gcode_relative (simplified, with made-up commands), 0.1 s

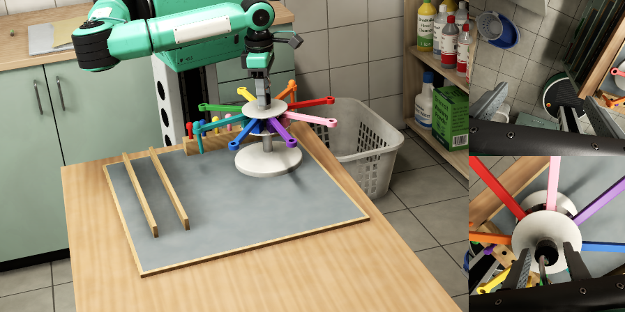R 553 -54 1048, 0 0 -100, 80 -61 0, 47. L 569 349 1238, 0 0 -100, 0 -100 0, 110. Base. Camera 2109 -819 1794, -81 35 -46, 44 89 -9

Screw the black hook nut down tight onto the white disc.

T1 G91 G1 X0.0 Y0.0 Z0.0 A0.0 B0.0 C0.4 S6.8
